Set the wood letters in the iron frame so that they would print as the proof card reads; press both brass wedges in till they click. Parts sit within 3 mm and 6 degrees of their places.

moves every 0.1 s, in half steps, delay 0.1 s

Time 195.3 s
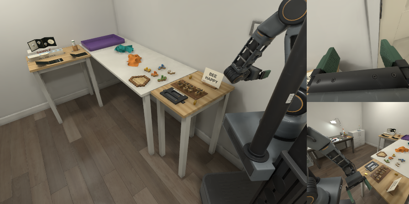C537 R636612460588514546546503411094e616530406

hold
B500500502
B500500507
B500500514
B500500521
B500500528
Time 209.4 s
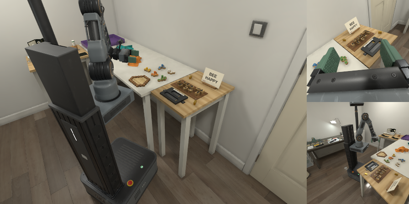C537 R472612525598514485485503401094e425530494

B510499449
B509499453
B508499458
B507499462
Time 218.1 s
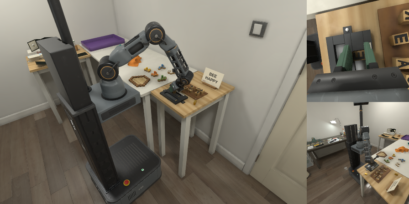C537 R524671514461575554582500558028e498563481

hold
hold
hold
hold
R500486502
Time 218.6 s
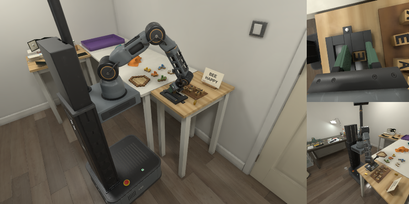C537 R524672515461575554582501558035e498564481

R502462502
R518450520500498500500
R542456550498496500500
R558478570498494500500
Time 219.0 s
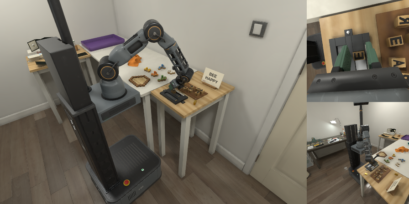C537 R526665517461575554581501559035e496560483

R558500572498494498500
R548514558
R532518540500498500500
R518516522
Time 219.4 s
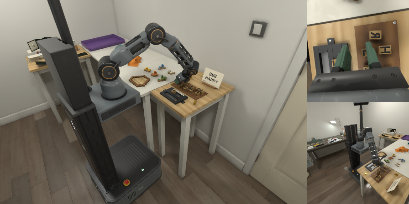C537 R538665531459576551579501561035e500569490

hold
hold
hold
R500508500500500498500
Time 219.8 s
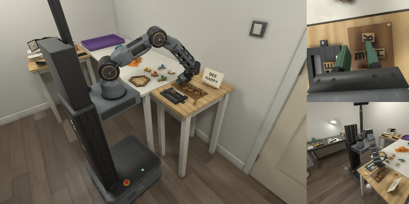C537 R539666533459576551579501562035e500571491

R500518498
R500522498
R502520500500500500464
R500516500
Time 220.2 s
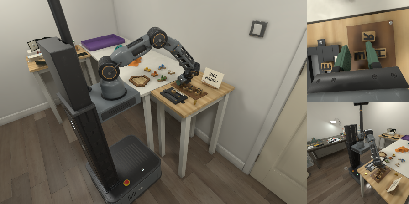C537 R539670532460576551579501562035e501573491

R500512500
hold
hold
hold
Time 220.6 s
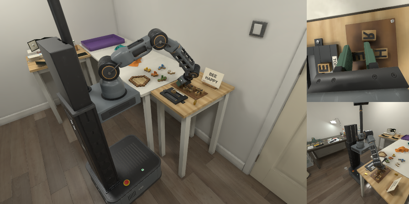C537 R539672532460576551579501562028e502574491

hold
hold
R500476500
R498454496500494494500
R488456484500468470500
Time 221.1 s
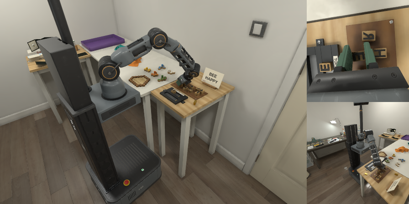C537 R539667532460577550578499563028e500570490

R478480472500440448500
R476496466498424440500
R478502464494418442500
R482504464488414446500
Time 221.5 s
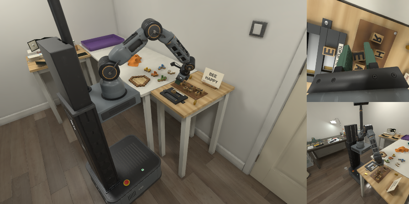C537 R534665525473591532533477592028e492558491

R486504466484412450500
R490504466482410458500
R494504466478408464500
R496502466472408470500
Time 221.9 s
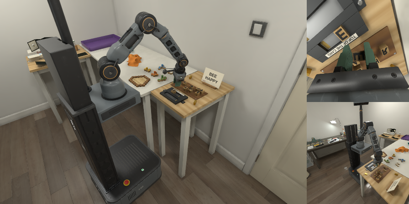C537 R532666518491599508463489592028e486552493

R498500468468408474500
R500500470464408480500
R502498470460408486500
R502496472456410492500
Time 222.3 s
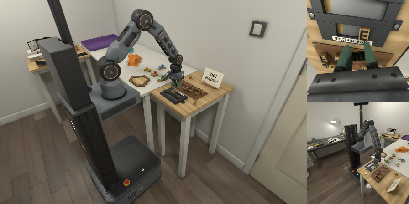C537 R532666511509598483413516547028e482549497

R502494476452410496500
R502496478448414502500
R502496478444418506500
R500498480444426510500
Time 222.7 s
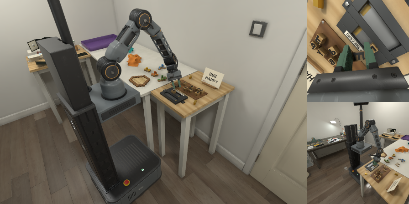C537 R532665506526588460404519479028e480550502

R500498486450436512500
R498500490462454510500
R498502492474472508500
R498502496486486504500
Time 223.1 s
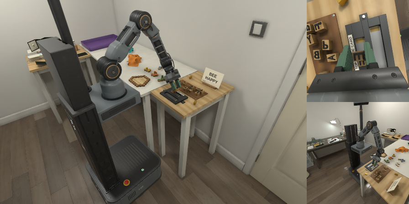C537 R532665504537577447418501443028e480553506

hold
hold
hold
R500514498500502500500
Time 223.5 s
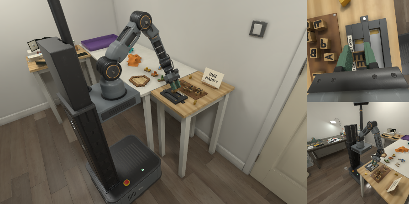C537 R532665504538576447419499442028e480553506

R498526498
R498528500500502500500
R500522502
R500516502
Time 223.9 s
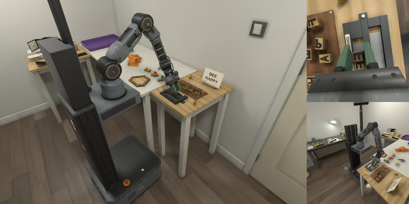C537 R531670504537576446418499443028e482557508

R498514502
R498510504
R498508504
hold
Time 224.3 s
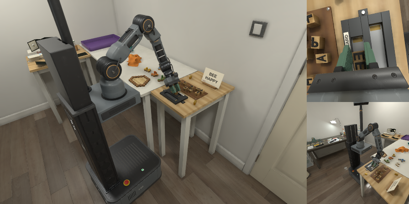C537 R531672504537576446418499443028e483558509

hold
R498504500502500500510
R498504500502500500507
hold
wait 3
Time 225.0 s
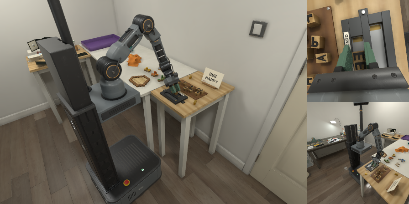C537 R531672504537576446418499442028e483558509

hold
hold
R502486500
R504462500
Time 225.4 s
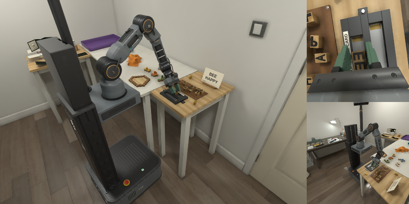C537 R531672504537576447418499442035e483558509

R518450496512514496492
R544454488534538490500
R562472484550558488500
R566488486554568488500
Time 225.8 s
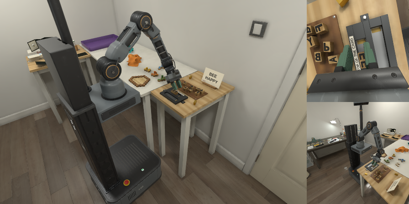C537 R537663503532582453410511459027e482552501

R564498490552572490500
R562506492550576494500
R562512494548578498500
R560516496546580504500
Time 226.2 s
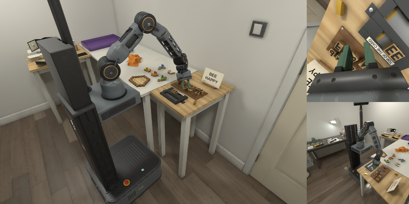C537 R550663501517595473404522518027e489555493

R560518498540576508500
R558522500534568510500
R548522502524554510500
R534518502516538508500
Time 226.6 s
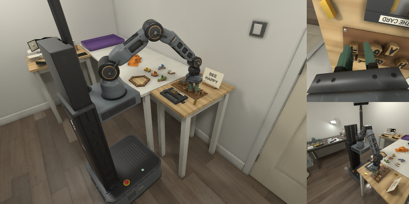C537 R563668501502600495427506568027e499566487

R520512502508520504500
R508506500504508502500
hold
hold
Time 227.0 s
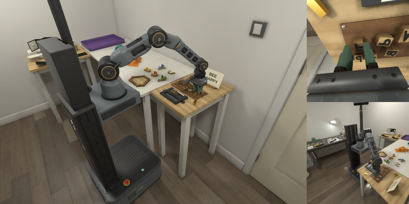C537 R567670501499600500437499578027e501570486

hold
R500510504
R500518508498500498500
R500522506
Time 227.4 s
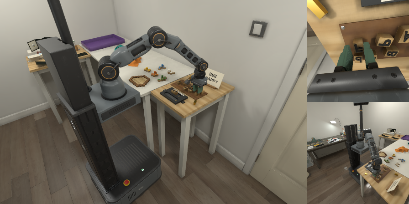C537 R567672502499600499437500578027e501571487

R500520502500500498472
R500516498
R500510498
R500504500
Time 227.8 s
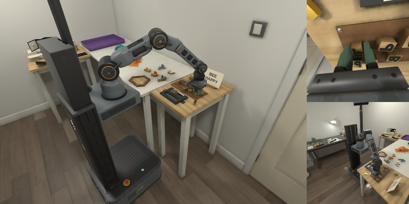C537 R567675502500600499437500578027e502573487

hold
hold
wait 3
R498498498
R494496496
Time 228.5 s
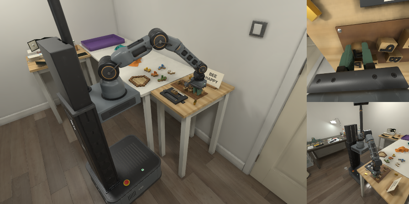C537 R567675502500600499437500578021e502572487

R490496494
R490498492
R492504494
R496504496500500502510
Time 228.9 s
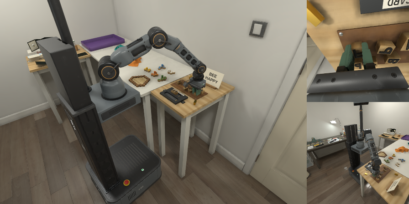C537 R565675500500600500437500578021e501571487

R498504500500500502507
R500502500500500500500
hold
hold
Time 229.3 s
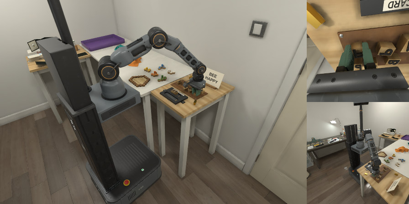C537 R564675500500600500437500578028e501571487

hold
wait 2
R498474502498502502500
R496450512496504508510
R488446542486512524500
